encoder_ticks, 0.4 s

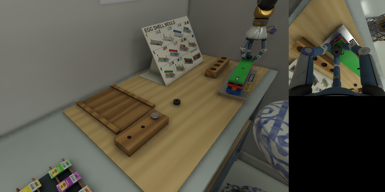R joints 55 40 6 87 -5 53 -163, 389 -411 108, 0 0 -100, -43 90 0, 36, tips 0 -26 147, 23 13 147, -22 13 146. Torso joints 551. Base. Camera 203 545 425, 60 -58 -55, -72 -69 -5
2677,2507,2114,3032,1995,2655,188,36,0,-26,147,23,13,147,-22,13,146,551,0,0,2048

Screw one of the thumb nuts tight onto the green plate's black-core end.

2678,2508,2115,3032,1994,2655,189,27,0,-21,147,19,10,147,-18,11,146,551,0,0,2048
